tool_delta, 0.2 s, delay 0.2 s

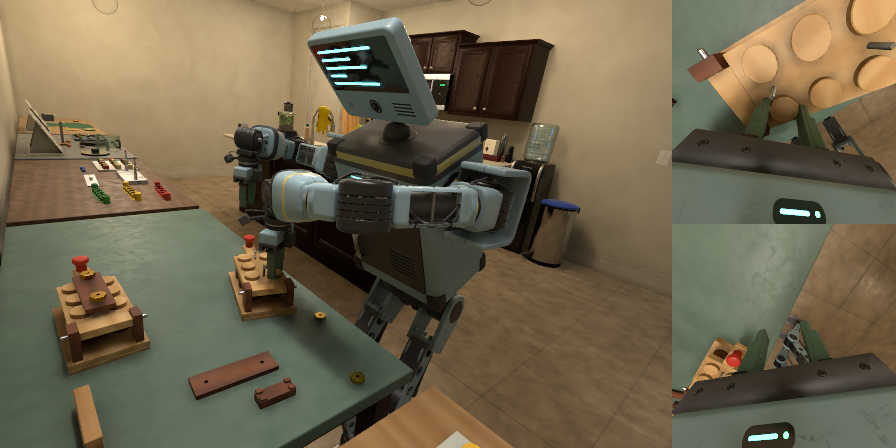R -267 340 1185, 0 100 0, 25 0 97, 45. L -117 426 857, 0 100 0, 25 0 97, 37. Base. Camera 512, 3 31 95, 100 -10 0

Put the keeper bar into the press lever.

R500500500 L500500500500500500515 B500500500
